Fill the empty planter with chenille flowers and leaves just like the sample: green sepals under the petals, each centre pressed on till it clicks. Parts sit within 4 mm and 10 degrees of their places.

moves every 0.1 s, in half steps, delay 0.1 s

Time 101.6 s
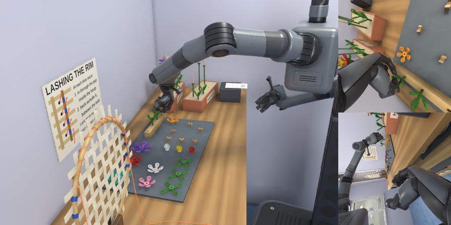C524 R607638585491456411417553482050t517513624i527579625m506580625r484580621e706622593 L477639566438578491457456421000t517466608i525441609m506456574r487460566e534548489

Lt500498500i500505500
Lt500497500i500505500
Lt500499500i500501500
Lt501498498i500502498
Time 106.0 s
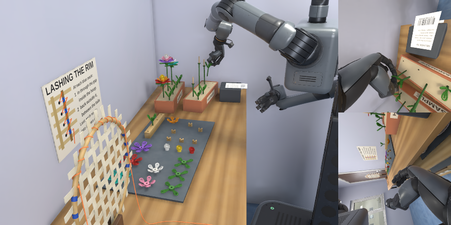C524 R607638585491456411417553482050t517513624i527579625m506580625r484580621e706622593 L546616649436577498449457426000t517463607i524447609m506456567r487459560e553533554

L496536489499498496500
L498518494
L501506497
hold
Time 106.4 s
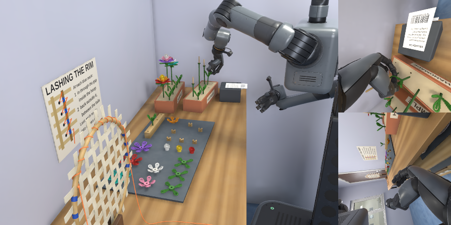C524 R607638585491456411417553482050t517513624i527579625m506580625r484580621e706622593 L546623647438579497449457425000t517464607i524447609m506456567r487459560e552536555

hold
hold
hold
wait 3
L499502498506498492500
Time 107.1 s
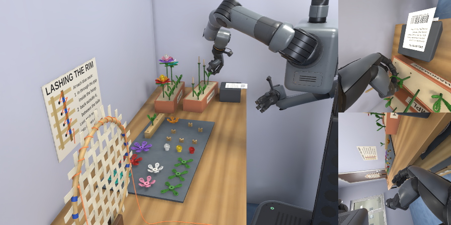C524 R607638585491456411417553482050t517513624i527579625m506580625r484580621e706622593 L546623647438579497449457426000t517464607i524447609m506456567r487459560e552536554

L497506497514496485500
L497510497513498487500
L497510499510498491500
L500506500
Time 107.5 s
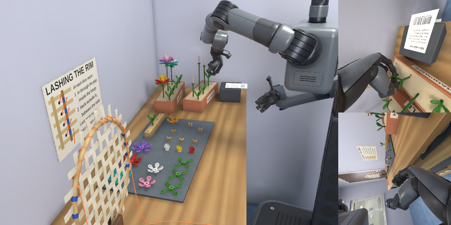C524 R606638585491456411417553482050t517513624i527579625m506580625r484580621e706622593 L546625647446584503447469421000t517464607i524447609m506456567r487459560e547538550

hold
hold
hold
hold
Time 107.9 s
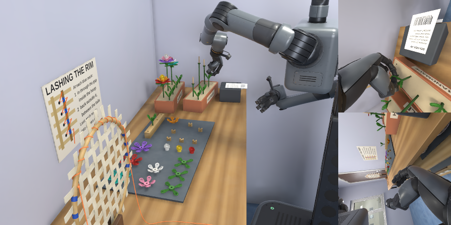C524 R607638585491456411417553482050t517513624i527579625m506580625r484580621e706622593 L546625647446584503447469421000t517464607i524447609m506456567r487459560e547538550

L500502500
hold
L500504500
L500504500
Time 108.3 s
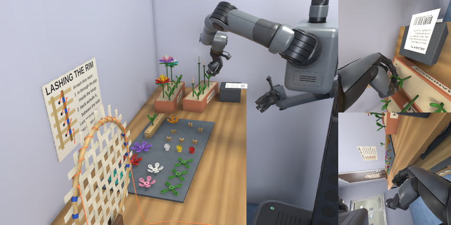C524 R607638585491456411417553482050t517513624i527579625m506580625r484580621e706622593 L546626647446584503447469421000t517464607i524447609m506456567r487459560e547538550

L500504500
L500504500
L500504500
L500504500
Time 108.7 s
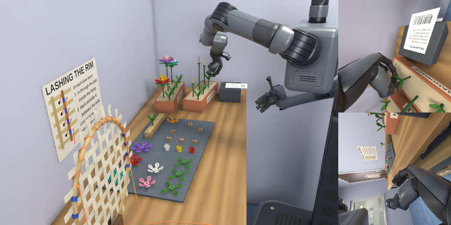C524 R607638585491456411417553482050t517513624i527579625m506580625r484580621e706622593 L546627647446584503447469421000t517463607i524447609m506456567r487459560e547539550

L499506498
L499508498
L500510500
L500510500
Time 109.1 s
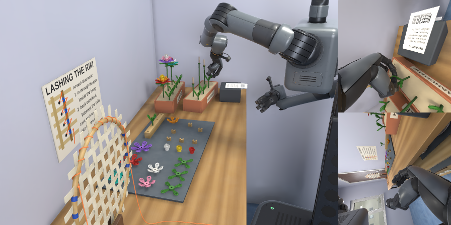C524 R607638585491456411417553482050t517513624i527579625m506580625r484580621e706622593 L546628647446584503447469421000t517464607i524447609m506456567r487459560e547540551

L500510500
L502508499
L502508499
L500510500
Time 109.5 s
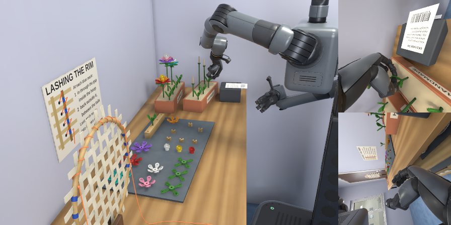C524 R607638585491456411417553482050t517513624i527579625m506580625r484580621e706622593 L546630647446584503447469421000t517464607i524447609m506456567r487459560e547541551

L500510500
L500508500
L500508500
L502508499
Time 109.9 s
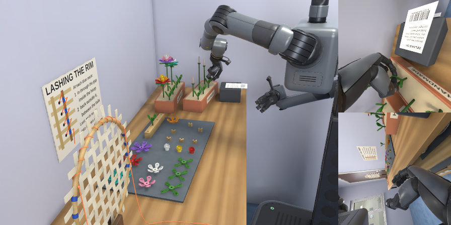C524 R607638585491456411417553482050t517513624i527579625m506580625r484580621e706622593 L546632647446584503447469421000t517464607i524447609m506456567r487459560e547542552

L502506499
L500504500
hold
hold
